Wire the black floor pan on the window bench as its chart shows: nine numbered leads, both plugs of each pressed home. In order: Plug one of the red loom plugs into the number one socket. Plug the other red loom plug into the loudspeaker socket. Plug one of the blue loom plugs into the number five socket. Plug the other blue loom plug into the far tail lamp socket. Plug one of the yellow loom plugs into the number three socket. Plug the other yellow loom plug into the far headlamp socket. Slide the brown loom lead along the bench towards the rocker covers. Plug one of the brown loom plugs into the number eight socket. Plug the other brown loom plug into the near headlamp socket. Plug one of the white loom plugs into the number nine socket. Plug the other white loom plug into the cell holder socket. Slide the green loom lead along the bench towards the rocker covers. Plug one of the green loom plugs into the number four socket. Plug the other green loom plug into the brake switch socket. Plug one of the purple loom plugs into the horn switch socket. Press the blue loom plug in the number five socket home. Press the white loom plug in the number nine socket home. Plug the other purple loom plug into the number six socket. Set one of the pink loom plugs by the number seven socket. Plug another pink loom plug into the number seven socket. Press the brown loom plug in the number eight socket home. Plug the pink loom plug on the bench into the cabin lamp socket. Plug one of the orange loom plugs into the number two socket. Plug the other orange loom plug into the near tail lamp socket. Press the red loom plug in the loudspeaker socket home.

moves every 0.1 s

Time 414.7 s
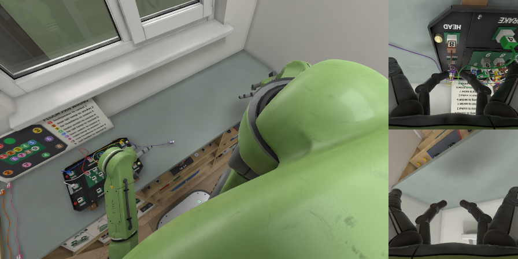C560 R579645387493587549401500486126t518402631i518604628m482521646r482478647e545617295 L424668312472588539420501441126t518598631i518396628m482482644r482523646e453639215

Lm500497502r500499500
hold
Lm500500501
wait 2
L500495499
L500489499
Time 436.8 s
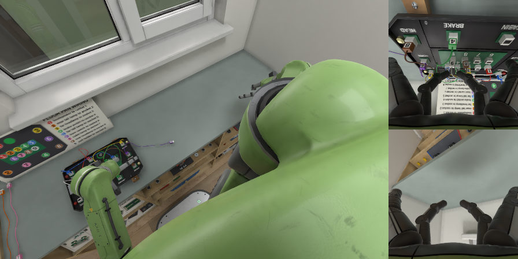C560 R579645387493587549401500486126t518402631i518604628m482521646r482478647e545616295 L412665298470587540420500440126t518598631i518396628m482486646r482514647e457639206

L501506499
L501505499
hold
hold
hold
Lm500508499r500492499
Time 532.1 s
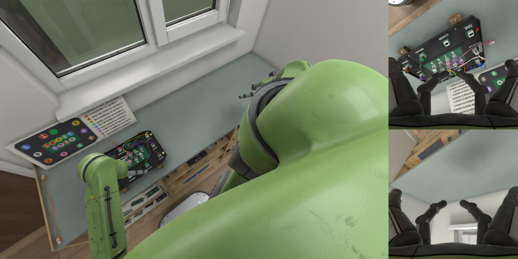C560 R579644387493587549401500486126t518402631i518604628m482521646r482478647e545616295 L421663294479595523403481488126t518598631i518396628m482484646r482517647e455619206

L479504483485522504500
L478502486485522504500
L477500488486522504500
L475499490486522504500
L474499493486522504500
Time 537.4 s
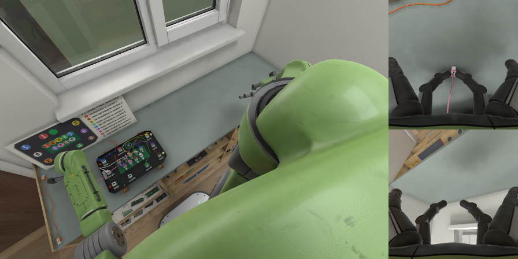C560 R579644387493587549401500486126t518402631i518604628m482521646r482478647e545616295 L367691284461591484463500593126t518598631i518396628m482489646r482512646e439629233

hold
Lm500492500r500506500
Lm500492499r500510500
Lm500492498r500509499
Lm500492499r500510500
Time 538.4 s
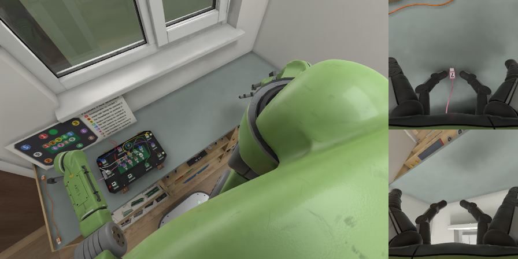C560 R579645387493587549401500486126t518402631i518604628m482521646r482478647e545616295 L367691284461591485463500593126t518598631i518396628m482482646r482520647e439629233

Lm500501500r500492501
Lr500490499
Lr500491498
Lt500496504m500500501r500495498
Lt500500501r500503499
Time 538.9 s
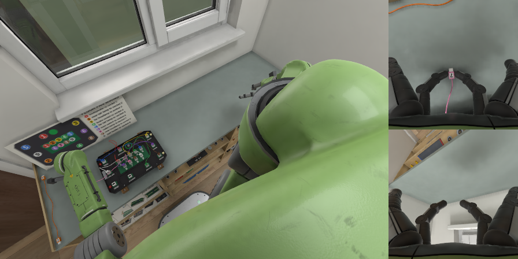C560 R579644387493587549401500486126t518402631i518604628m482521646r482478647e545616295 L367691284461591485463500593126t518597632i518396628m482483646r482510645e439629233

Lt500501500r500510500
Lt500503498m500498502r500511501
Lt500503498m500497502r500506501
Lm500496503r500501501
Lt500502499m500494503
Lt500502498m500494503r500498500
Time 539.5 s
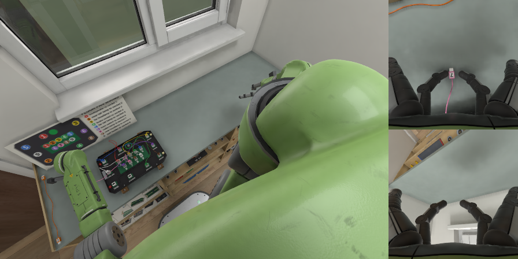C560 R579645387493587549401500486126t518402631i518604628m482521646r482478647e545616295 L367691284461591484463500593126t518601630i518396628m482483647r482519647e438629233

Lt500501499m500493502
Lr500499500
Lt500498501m500493501
Lt500499501m500493500
hold
L500501498t500499500m500494499
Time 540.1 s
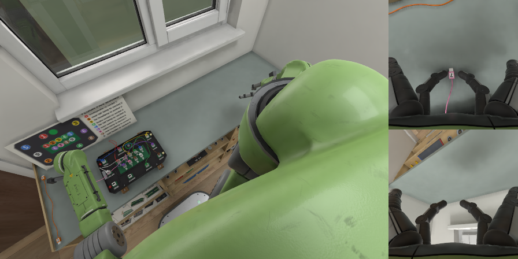C560 R579645387493587549401500486126t518402631i518604628m482521646r482478647e545616295 L367691284461591484462500593126t518601630i518396628m482479647r482518646e439629233

L500498498t500500499m500497500
L500493498500499501500t500500499m500501500
L501483499499499502500t500498501m500504500
L503474500498499504500m500505500
L506468502497499508500
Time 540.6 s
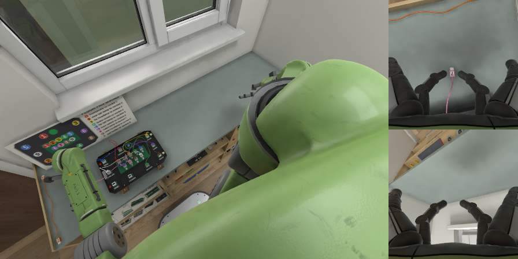C560 R579644387493587549401500486126t518402631i518604628m482521646r482478647e545616295 L367685284459589483462500592126t518599631i518396628m482480646r482518647e440628233

L508468503494498512500
L512475505492497517500
L514484506491496520500
L514500506490496520500
L512512505491496518500
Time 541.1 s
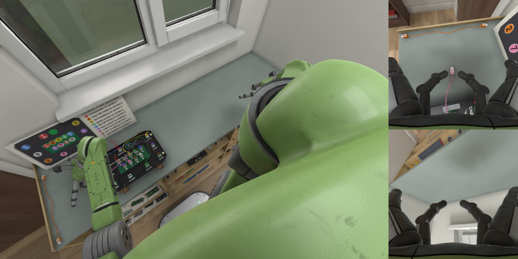C560 R579644387493587549401500486126t518402631i518604628m482521646r482478647e545616295 L373674287436571469457500590126t518598631i518396628m482482646r482518647e444628235

L509521503494497514500
L506522502496499509500
L503518500498500505500
L502512499
hold
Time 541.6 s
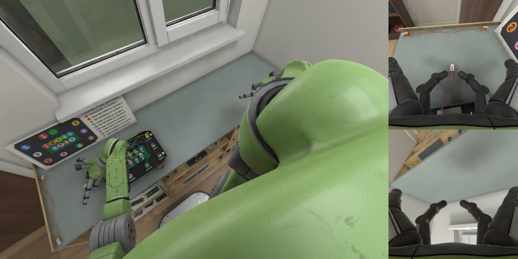C560 R579644387493587549401500486126t518402631i518604628m482521646r482478647e545616295 L375683288427558463454500589126t518598631i518396628m482482646r482518647e445630239

L500502499
hold
hold
hold
L497502497
L495505495
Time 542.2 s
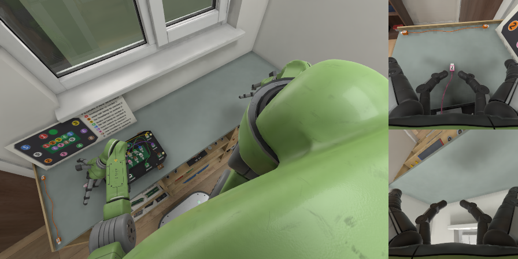C560 R579645387493587549401500486126t518402631i518604628m482521646r482478647e545616295 L375684287428558463454500589126t518598631i518396628m482482646r482518647e445631239

L491509493500499499500
L489511493
L491511494
L495510495
L498507497
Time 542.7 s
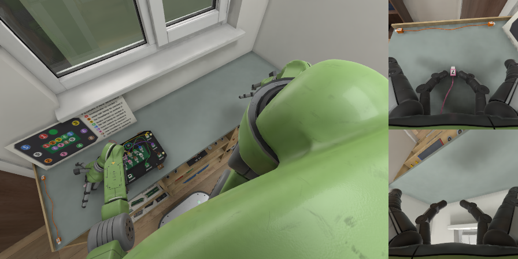C560 R579644387493587549401500486126t518402631i518604628m482521646r482478647e545616295 L371690285428559462453500588126t518598631i518396628m482482646r482518647e443631239

L499504498
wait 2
Lr500501501
Lm500501501
Lm500509501r500492501
Lm500513496r500486496
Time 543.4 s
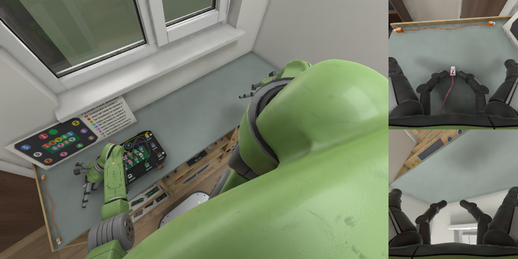C560 R579645387493587549401500486126t518402631i518604628m482521646r482478647e544616295 L370690285428559462454500589126t518598631i518396628m482482647r482517647e443631240

Lm500512496r500487496
Lm499505497r499494497
Lm499505498r498495499
Lm499505498r497496499
Lm499505499r497497500
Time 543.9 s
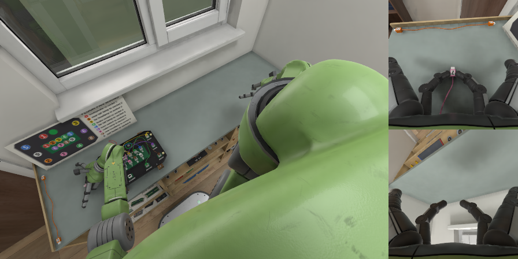C560 R579645387493587549401500486126t518402631i518604628m482521646r482478647e545616295 L370690285428559462454500589126t518598631i518396628m482487646r482512646e443631240

Lm499504499r497498500
Lm499504499r497498500
Lm499504498r496499500
Lm499504498r496500500
Lm499504498r496501500
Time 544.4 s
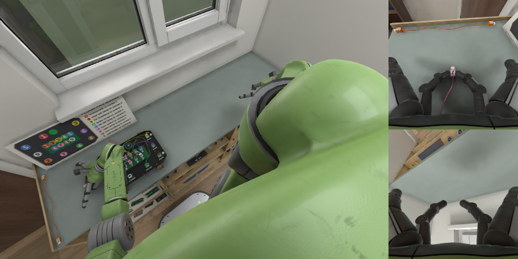C560 R579645387493587549401500486126t518402631i518604628m482521646r482478647e545616295 L370690285428559462454500589126t518598631i518396628m482487646r482512646e443631240

Lm499504499r496502501
Lm499503499r496502501
L499498499r496503501
L500493499501500500500r495504501
L501483499502499500500m500504499r495499500
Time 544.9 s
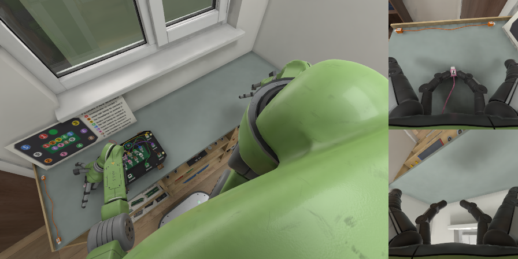C560 R579645387493587549401500486126t518402631i518604628m482521646r482478647e545616295 L371689285428559463454500589126t518598631i518396628m482489645r482515647e443631239

L503472499504497499500m500508497r500487496
L506458500508494498500m500509497
L509448501511490497500m500509497
L513442502515487496500m500510496r500490497
L517441502518484496500
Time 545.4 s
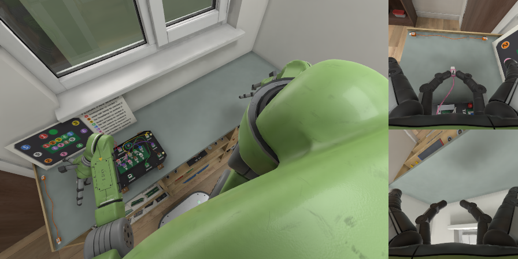C560 R579644387493587549401500486126t518402631i518604628m482521646r482478647e545616295 L375667286435567465443488581126t518598631i518396628m482489646r482513647e444627236

L521444501519483495500
L524448501520482494500
L526452501521482494500
L528455501521481494500
L529461500521481494500
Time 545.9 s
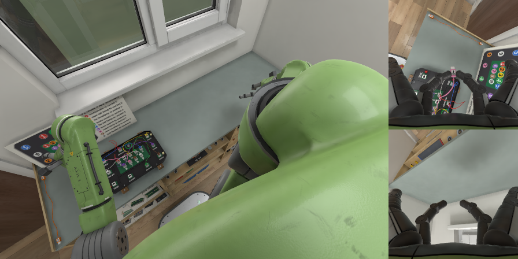C560 R579644387493587549401500486126t518402631i518604628m482521646r482478647e545616295 L388642287451584476421469552126t518598631i518396628m482490646r482513647e445615234

L529468499522481494500e506475487
L528478497522481494500e507486482
L528488495522481494500e508496479
L528498493522481493500
L528504493522481493500
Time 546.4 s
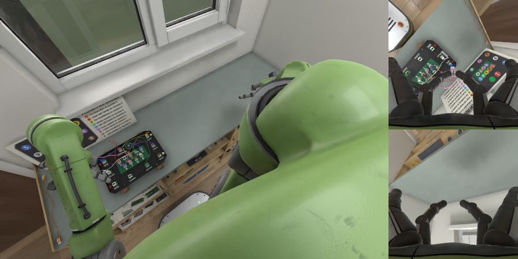C560 R579645387493587549401500486126t518402631i518604628m482521646r482478647e545616295 L403633287464593498407464510126t518598631i518396628m482490645r482513647e450610224

L527507493522481494500
L528511493522481494500
L527518496522482493500
L525527499522482493500
L523539502521482494500
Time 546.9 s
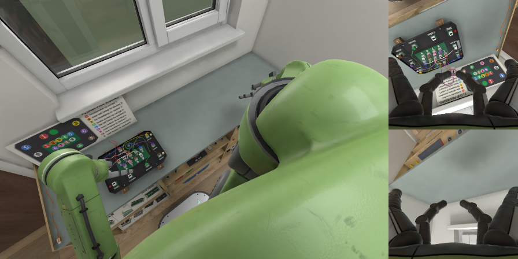C560 R579645387493587549401500486126t518402631i518604628m482521646r482478647e544616295 L419642286470592527409481463126t518598631i518396628m482490645r482513647e457620201

L521547504521483494500
L517548506518485495500
L513545505515488497500
L509537504511493498500
L505528502506496499500
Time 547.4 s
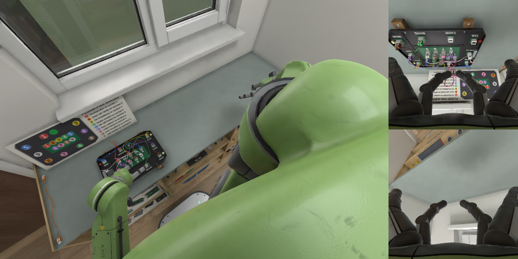C560 R579645387493587549401500486126t518402631i518604628m482521646r482478647e545616295 L426663290468585542419498442126t518598631i518396628m482490645r482513647e457625188

L502518501503498499500
L501511499
hold
hold
hold
hold
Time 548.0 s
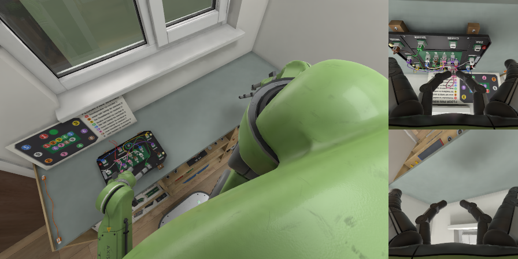C560 R579645387493587549401500486126t518402631i518604628m482521646r482478647e544616295 L426668290468584544420500440126t518598631i518396628m482490645r482513647e457625186

hold
L500504500499500501500
L501508500499499503500
L501513501498499505500
L501517501498499506500
L501521500498499504500
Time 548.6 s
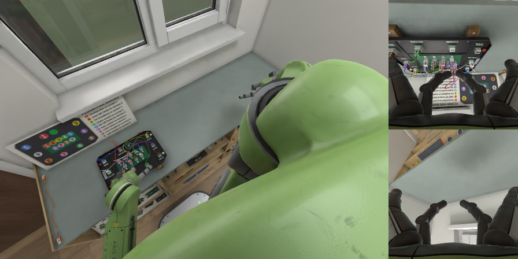C560 R579645387493587549401500486126t518402631i518604628m482521646r482478647e545616295 L427674290461583541421493439126t518598631i518396628m482490645r482513647e454627188

L501523499499499502500
L500520500
L500518499
L500512499
L500508499
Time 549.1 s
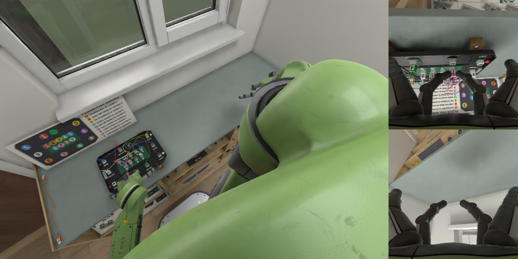C560 R579645387493587549401500486126t518402631i518604628m482521646r482478647e545616295 L427683290460582540421492439126t518598631i518396628m482490645r482513647e453629188

hold
Re500499500 Le500506500
hold
hold
hold
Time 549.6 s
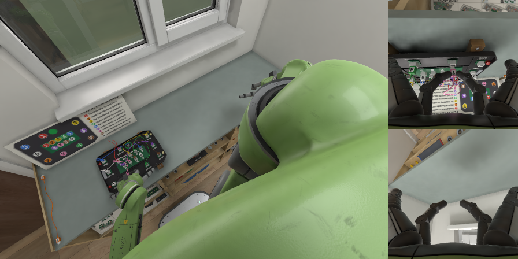C560 R579644387493587549401500486126t518402631i518604628m482521646r482478647e544615295 L427682290460582540421492439126t518598631i518396628m482490645r482513647e454629188

hold
L500500499501497499500
L499500499501495497500
L499501500502495497500
L499502500501496497500
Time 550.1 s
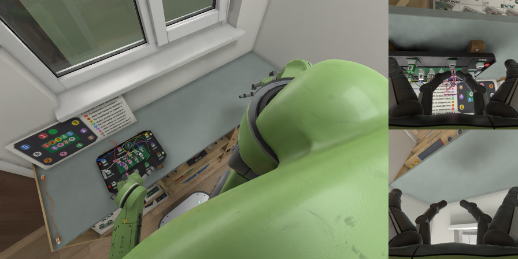C560 R579644387493587549401500486126t518402631i518604628m482521646r482478647e544615295 L427683290460583539424495435126t518598631i518396628m482490645r482513647e454629189

L500504499
L500504499
L500504499
L499504499
L499504499500500500500
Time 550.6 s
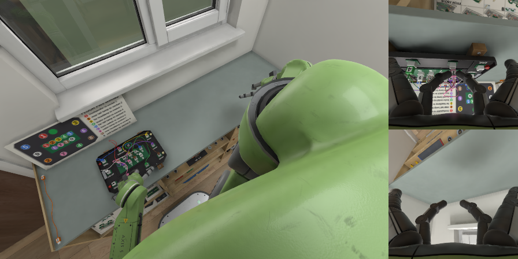C560 R579644387493587549401500486126t518402631i518604628m482521646r482478647e544615295 L427684291461583539426496433126t518598631i518396628m482490645r482513647e454630189

hold
hold
L500503499
L500504499
L499505499
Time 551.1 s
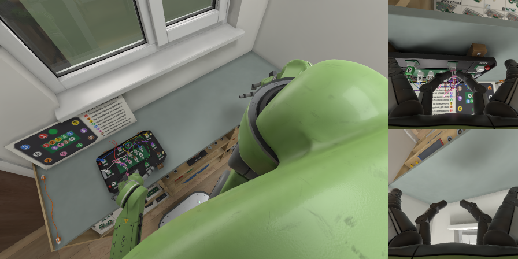C560 R579644387493587549401500486126t518402631i518604628m482521646r482478647e544615295 L427685291460583539426496433126t518598631i518396628m482490645r482514647e454630189

L499506499
hold
hold
hold
Lm500492500r500506500
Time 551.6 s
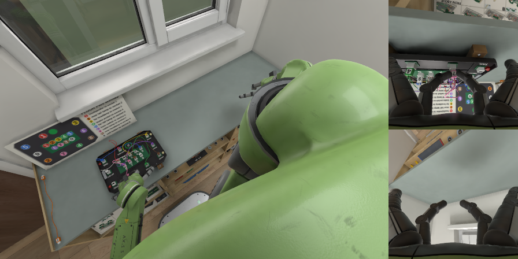C560 R579644387493587549401500486126t518402631i518604628m482521646r482478647e544615295 L426685291460583540426496433126t518598631i518396628m482491644r482514648e453630189

Lm500492499r500509500
Lm500492498r500510499
Li500499499m500495499r500505500
Li500498498m500500501r500498500
Lm500502502r500495501
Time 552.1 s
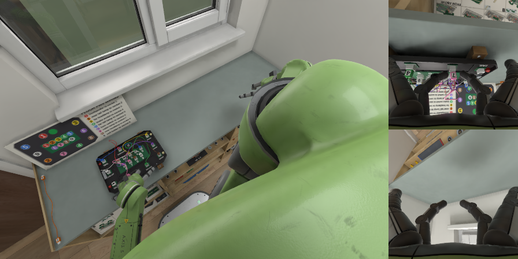C560 R579644387493587549401500486126t518402631i518604628m482521646r482478647e544615295 L427686290461583539425496433126t518598631i518394626m482483643r482521647e454630189

hold
Lm500503500r500497500
Li500501501
Li500502502
Li500503503
Li500502502
Li500501500
L499497500i500500499
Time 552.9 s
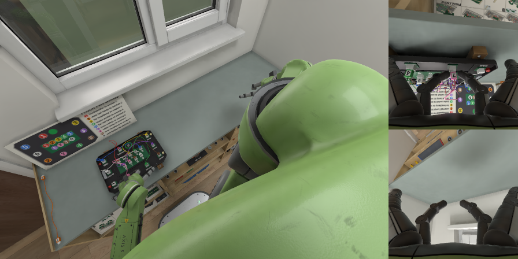C560 R579644387493587549401500486126t518402631i518604628m482521646r482478647e544615295 L427686290461583539425496433126t518598631i518395626m482486644r482517648e454630189

L499495500i500501500
L499492501i500501501
L499491501501502500500m500501502
L498493500501506498500i500499500r500500499
L497496499502510497500
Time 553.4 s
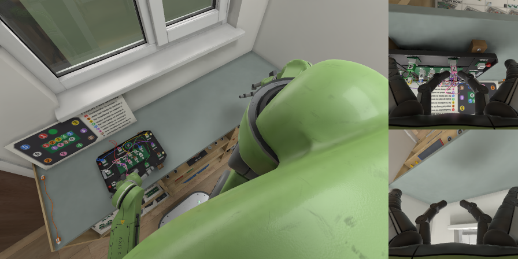C560 R579644387493587549401500486126t518402631i518604628m482521646r482478647e544615295 L426682291466584543421499439126t518598631i518395627m482487646r482517647e456629187

L498497500
L499498500501503499500r500501500
hold
hold
Lm500507499r500490500
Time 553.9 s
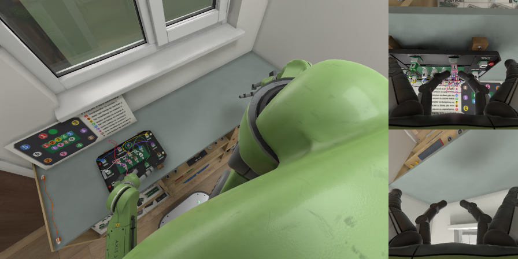C560 R579644387493587549401500486126t518402631i518604628m482521646r482478647e544615295 L426682291468584544419500441126t518598631i518396628m482487646r482518647e457629187

Lr500489499
hold
Lm500503500r500489497
Lm500504500r500487496
Lm500506499r500486495
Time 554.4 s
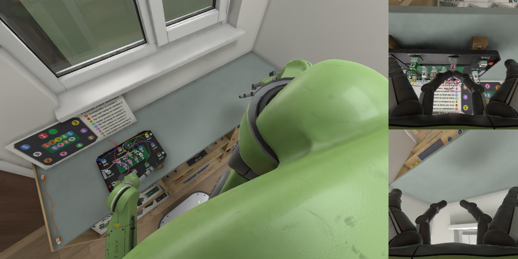C560 R579644387493587549401500486126t518402631i518604628m482521646r482478647e544615295 L426682291468583545419500441126t518598631i518396628m482491647r482507646e457629187

Lm500508498r500486494
Lm500510497r500486493
Lm500513495r500488493
Lm500515493r500489494
hold
